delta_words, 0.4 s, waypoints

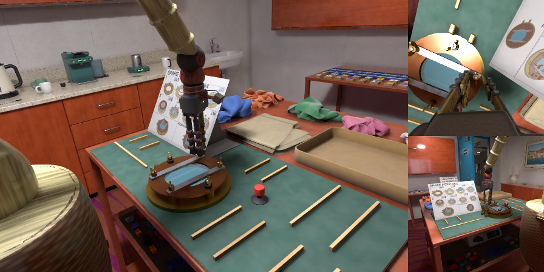R -46 387 815, 0 100 0, 41 0 91, 34. Base. Camera 487, -3 40 92, 100 8 0

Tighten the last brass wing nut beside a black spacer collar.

R down 14 ccw 1 B500500500
